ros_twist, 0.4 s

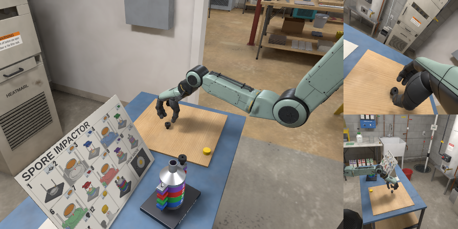R 618 278 878, -1 0 -100, 92 39 -1, 39, tips 19 27 149, 31 85 150, 8 85 150, -13 49 80. Base. Camera -191 699 1520, 72 -39 -57, -46 -89 3

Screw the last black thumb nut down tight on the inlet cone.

twist: {linear: {x: 0.009, y: -0.004, z: -0.032}, angular: {x: 0.00, y: 0.00, z: 0.00}}
gripper: {position: 0.039}
thumb: {thumb_x: 0.000, thumb_y: 0.000, thumb_z: 0.000}
index: {index_x: 0.000, index_y: 0.000, index_z: 0.000}
middle: {middle_x: 0.000, middle_y: 0.000, middle_z: 0.000}
ring: {ring_x: 0.000, ring_y: 0.000, ring_z: 0.000}
cmd_vel: {linear: {x: 0.000, y: 0.000}, angular: {z: 0.000}}
